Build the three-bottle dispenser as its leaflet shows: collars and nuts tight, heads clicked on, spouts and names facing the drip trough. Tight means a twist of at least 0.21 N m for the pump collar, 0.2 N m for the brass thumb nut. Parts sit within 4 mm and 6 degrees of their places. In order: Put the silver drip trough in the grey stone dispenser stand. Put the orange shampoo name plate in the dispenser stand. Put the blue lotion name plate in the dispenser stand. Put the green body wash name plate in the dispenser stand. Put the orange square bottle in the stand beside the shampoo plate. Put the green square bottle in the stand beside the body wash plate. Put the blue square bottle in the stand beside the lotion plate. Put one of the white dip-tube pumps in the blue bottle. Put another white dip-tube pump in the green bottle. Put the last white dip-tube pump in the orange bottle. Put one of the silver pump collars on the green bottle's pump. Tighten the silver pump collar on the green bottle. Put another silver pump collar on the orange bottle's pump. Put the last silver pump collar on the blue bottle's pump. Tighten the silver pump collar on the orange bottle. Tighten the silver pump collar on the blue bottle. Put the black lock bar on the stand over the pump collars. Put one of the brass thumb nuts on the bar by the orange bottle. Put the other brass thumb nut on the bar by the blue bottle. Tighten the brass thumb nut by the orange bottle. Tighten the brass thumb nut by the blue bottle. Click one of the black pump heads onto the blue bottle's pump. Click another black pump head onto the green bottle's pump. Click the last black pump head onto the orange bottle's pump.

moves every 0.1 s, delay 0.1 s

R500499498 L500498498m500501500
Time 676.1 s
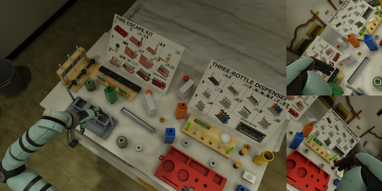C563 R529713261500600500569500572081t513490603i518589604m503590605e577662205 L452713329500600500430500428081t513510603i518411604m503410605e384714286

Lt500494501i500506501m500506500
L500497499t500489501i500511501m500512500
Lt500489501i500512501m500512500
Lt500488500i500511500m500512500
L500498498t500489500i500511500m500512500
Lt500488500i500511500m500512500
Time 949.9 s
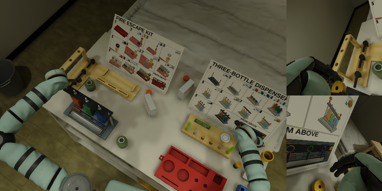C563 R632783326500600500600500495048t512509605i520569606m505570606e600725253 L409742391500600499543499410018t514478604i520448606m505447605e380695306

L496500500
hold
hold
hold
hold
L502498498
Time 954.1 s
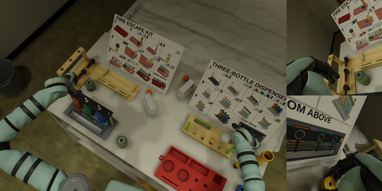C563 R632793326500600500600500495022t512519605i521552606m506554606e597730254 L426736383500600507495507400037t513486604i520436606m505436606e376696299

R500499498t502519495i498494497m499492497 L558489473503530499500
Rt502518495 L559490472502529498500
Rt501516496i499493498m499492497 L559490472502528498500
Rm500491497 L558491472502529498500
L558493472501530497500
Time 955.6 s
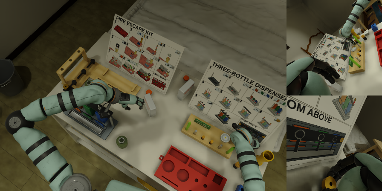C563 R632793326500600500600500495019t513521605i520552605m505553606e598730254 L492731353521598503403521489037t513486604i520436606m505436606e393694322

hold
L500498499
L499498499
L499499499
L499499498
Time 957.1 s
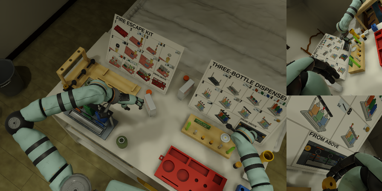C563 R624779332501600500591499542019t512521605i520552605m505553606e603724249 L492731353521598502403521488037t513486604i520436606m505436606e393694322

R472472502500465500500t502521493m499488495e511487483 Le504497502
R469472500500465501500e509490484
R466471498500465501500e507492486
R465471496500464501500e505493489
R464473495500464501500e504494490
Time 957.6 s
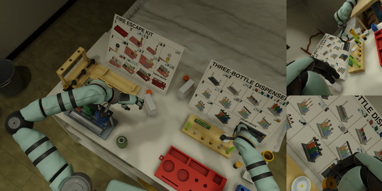C563 R605763333501600500539500592018t512522604i520552605m505553606e609716238 L492731353521598502403521488037t513486604i520436606m505436606e393693321

R464473493500465501500
R464474492500465501500
R464475490500464501500
R465477488500464501500
R467478487500465501500
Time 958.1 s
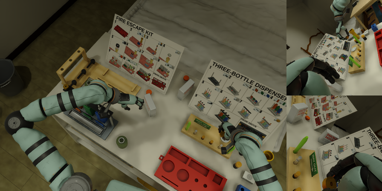C563 R586749329501600501472499596018t512522604i520552605m505553606e610714235 L492731353521598502403521488037t513486604i520436606m505436606e393694321

R468480486499465501500
R470482485499464501500
R473484485500464501500
R477487484500465501500
R480489482499465500500
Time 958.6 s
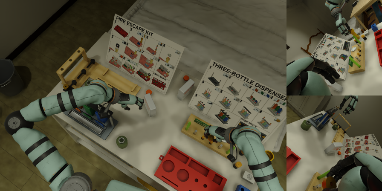C563 R571741322500600501423499563018t512522604i520552605m505553606e608715239 L492731353521598503403521488037t513486604i520436606m505436606e393694321

R485492482499465500500
R488495482499467501500
R493497483499474501500
R498499485499482500500
R500500490500490500500
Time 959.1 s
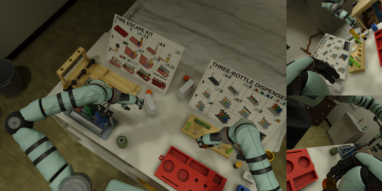C563 R565739313500600501400500509018t512522604i520552605m505553606e605715245 L492731353521598502403521488037t513486604i520436606m505436606e393694321

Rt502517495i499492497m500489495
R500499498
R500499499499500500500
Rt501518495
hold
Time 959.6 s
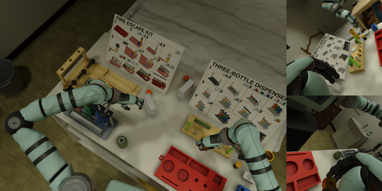C563 R565739312500600500400500506018t513522604i520552605m505553606e605715245 L492731353521598503403521488037t513486604i520436606m505436606e393694321

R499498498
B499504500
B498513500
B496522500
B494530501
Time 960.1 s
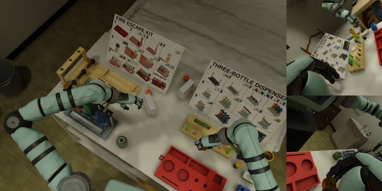C563 R563739313499600501400499506019t513521605i520552605m505553606e603715247 L490730354521598503403521488037t513486604i520436606m505436606e390694322

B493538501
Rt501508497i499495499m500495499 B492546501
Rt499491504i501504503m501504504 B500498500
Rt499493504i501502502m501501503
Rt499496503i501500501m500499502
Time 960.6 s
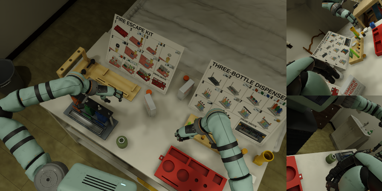C563 R543738321503600499400503506000t513534602i519546604m505545604e589715251 L470733363524597500404524488037t513486604i520436606m505436606e377693328

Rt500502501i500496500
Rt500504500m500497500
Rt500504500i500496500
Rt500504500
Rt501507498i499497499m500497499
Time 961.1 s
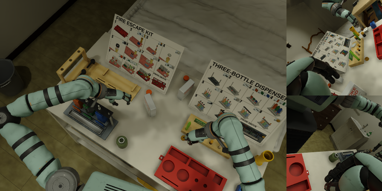C563 R551739318500600500400500505000t513534604i520543605m506542605e593715252 L477731359522598502403522488037t513486604i520436606m505436606e380694326

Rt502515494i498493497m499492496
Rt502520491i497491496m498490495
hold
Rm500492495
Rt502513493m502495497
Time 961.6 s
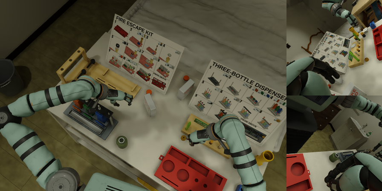C563 R553739317499600500400499506000t512541602i520542605m503538603e593715251 L480731358521598503403521488037t513486604i520436606m505436606e381694326

Ri498491496
Ri498492496m501495497
Rt500512493i498492497
R501505505t499506496i499497499m499501499
R500514514t499486501i502512502m501516503
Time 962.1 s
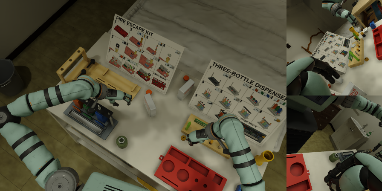C563 R553740317499600500400499506000t513541602i521542605m504537603e593715251 L479731358521598503403521488037t513486604i520436606m505436606e380694326

R501526521500507500500t498468502i503527502m501528503
R501538525500517500500t498465503i501526502m500531503
R502546525500522500500i500518499m501522500
R502549524501523499500t500487500i498510498
R502549522501523499500
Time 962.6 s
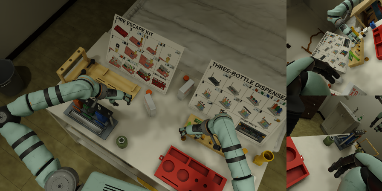C563 R553759330499600499405500530049t511508604i523569607m505570606e589725256 L479731358521598503403521488037t513486604i520436606m505436606e380694326

R501548519501522500500t501499500i498503499
R501542513502519500500
R501532506502515499500
R500519501501509499500t501501500
R500507499501504500500
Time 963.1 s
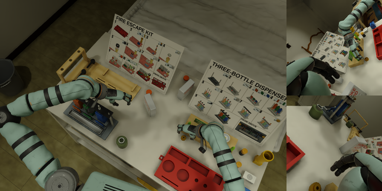C563 R554782339500600500421500561054t512506604i520572605m505572605e587739255 L479731358521598503403521488037t513486604i520436606m505436606e380694326

R500500499
hold
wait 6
R501499499
hold
R500498499
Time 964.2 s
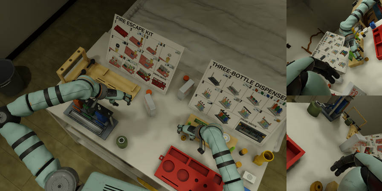C563 R554783339500600500421499562053t513506604i520572605m505572605e587740254 L479731358521598503403521488037t513486604i520436606m505436606e380694326

hold
R500499499t500502500i500499500m500499500
R499505499500502500500t500506500i500495500m500495500
R498513499500504500500
R498514499500504500500t500506500i500495500m500495500
R499511498t500502500i500499500m500499500
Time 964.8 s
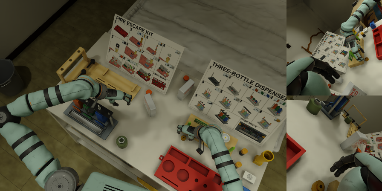C563 R553786339500600500423500564046t513510604i520569605m505569605e586741254 L479731358521598503403521488037t513486604i520436606m505436606e380694326

R500509498t500508500i499496500m500496499
R500508499t500501500i500498500m500498500
R500507499t500506499i500496499m500496499
R500507499t500498500i500499500m500500501
R500505499i500501500m500501500
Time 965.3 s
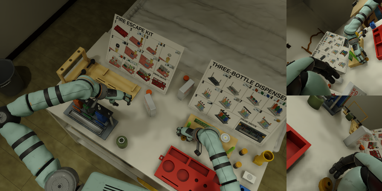C563 R553793339500600500424500565035t513517604i520564605m505564605e585745254 L479731358521598503403521488037t513486604i520436606m505436606e380694326

R500501498
R500499498i500501500
Rt500498500
Rt500500501i500499500m500499500
Rt500504500i500495500m500496500
R500499499501501500500
Rt500505500i500495500m500496500
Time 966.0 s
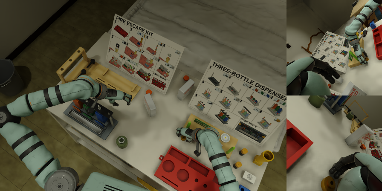C563 R553794339500600500424500565037t513515605i520564605m505564605e585746254 L479731358521598503403521488037t513486604i520436606m505436606e380694326

Rt500505500i500495500m500496500
Ri500495500m500496500
Rt500505500i500495500m500496500
R500500499t500505500i500495500m500496500
Rt500506500i500495500m500496500
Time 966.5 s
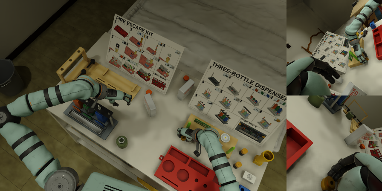C563 R553793339500600501425499566026t513518605i520556605m505558605e585746253 L479731358521598503403521488037t513486604i520436606m505436606e380694326

Rt500506500i500495500m500496500
Rt500502500i500501500m500496501
Rt500502499m500496500
Rt500506499i499497499m500499500
Rt501518495i499490497m500495497
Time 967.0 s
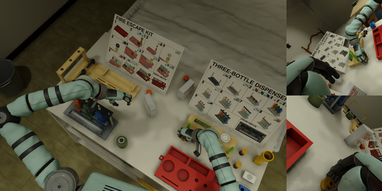C563 R553793339500600501425499566022t513519605i520554606m505553606e585746253 L479731358521598503403521488037t513486604i520436606m505436606e380694326

R500499499t503529491i498485496m500490495
R500498499t504534486i498484494m499487493e500497502
Rt504531488m499488494
Rt503523493i497488496m499491496
Rt504522493
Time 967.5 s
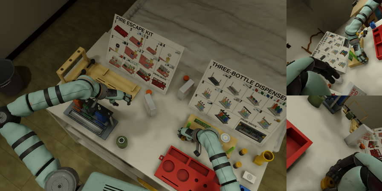C563 R553793339500600501425499566017t511523604i522552606m505552605e586745254 L479731358521598503403521488037t513486604i520436606m505436606e380694326

R500498498
Ri497487495
hold
hold
R500487499 L506488497496495503500t500503501i500496500m500496500
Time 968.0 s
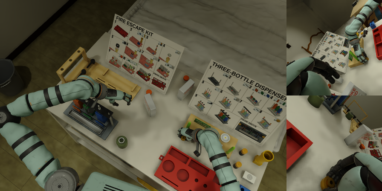C563 R553793339500600501425499566018t512522605i521553606m505552605e586745253 L479731358521598503403521488037t513486604i520436606m505436606e380694326

R499476498501500499500 L514476496491489506500t500508501i500492500m500492500
R498472497507498496500 L528469493486483508500t500507500i500492500
R497473497513496492500 L542467489482479509500
R495473496519494488500 L551468487480477508500
R491472496524492485500 L554473486479477506500e557472513
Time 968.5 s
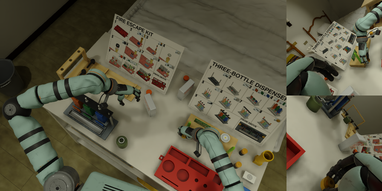C563 R552783339506599511423498564018t512522605i521553606m505552605e589740251 L490719355511598486407505463052t513492605i520429606m505429606e394687334

R487470496527492484500 L550480486478477503500
R485469496527492483500 L543487488479477501500
R484469496527492483500 L528496492483481499500
R483468497527492483500t505522492m500492496 L513502496487487498500
R481468498527492483500t505525491i497485495m500491496 L504502498493493498500
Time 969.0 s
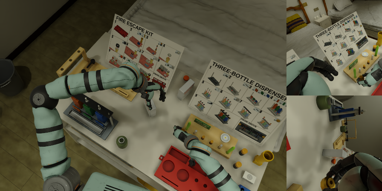C563 R547766339529575559413495549018t512522605i520553606m505552605e594741242 L515710348517587454430477432053t513493604i520428606m505428606e418677338

R480468498527491483500t505528489i497483493m500490495
R481468498527492483500t504530488i497482493m500489495
R482469499527492483500 L500499499
R482471499528492483500
R482472500528492483500
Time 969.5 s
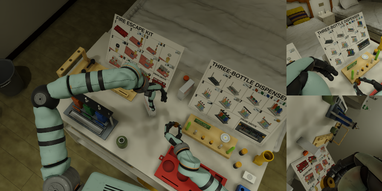C563 R535745339533519592406505533017t513523605i521553606m505551604e591751240 L517711348521584450434474429053t513493604i520428606m505428606e419677338

R482474500527492482500
R483476500527492482500
R485478501528492483500
R487481502528492483500
R488484502528492482500i496481492
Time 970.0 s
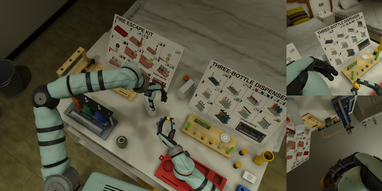C563 R526730340515461591406522525017t513523605i521553606m505551604e586758241 L517711348521584450434474429053t513493604i520428606m505428606e419677338

R490487503527492483500
R493490503526492483500
R495494502525493484500
R497497501521494487500t506527490i493483493m499490496
R498500501515495491500t506522493i493486495m500493497
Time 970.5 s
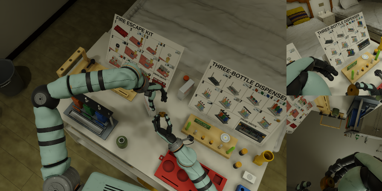C563 R520723340484423561412539527016t511523605i524552605m505551604e577768243 L517711348521584450434474429053t513493604i520428606m505428606e419677338

R499500500508497495500
Rm500493497
hold
hold
L502506495498496503500t500494500i500504500m500505500
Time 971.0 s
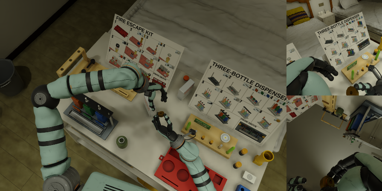C563 R520724340477418552414542528018t515522605i519554606m505551605e575769244 L517711348521584450434474429053t513493604i520428606m505428606e419677338

Rt501522492 L505513491497493506500
L505513490498494506500i500504500m500505500
L504511492499496504500t499500500i500501500m500501500
Rt500522493 L503508493t500495500i500502500m500503499
L502507493t500499500i500502500m500502500
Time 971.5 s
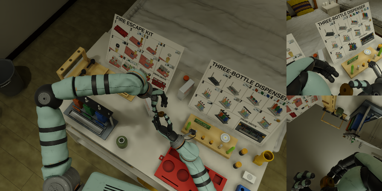C563 R520724340477418552414542528018t515522605i519554606m505551605e575769244 L519718345519584448443466425043t513488605i520432606m505433606e423676338

L501507493t500495499i500503499m500503499
L501507493t500501500i500502500m501500500
L501504496t500501500
Lm500499500
hold
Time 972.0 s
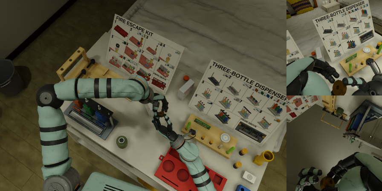C563 R520724340477418552414542528018t513522605i519553606m505551605e575769244 L519721342519584449443467425038t513486604i520435605m506435605e423676338

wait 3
L499498499
Rt500522493i499485494m500494497
hold
hold
Lt500495500i500506500m500505500
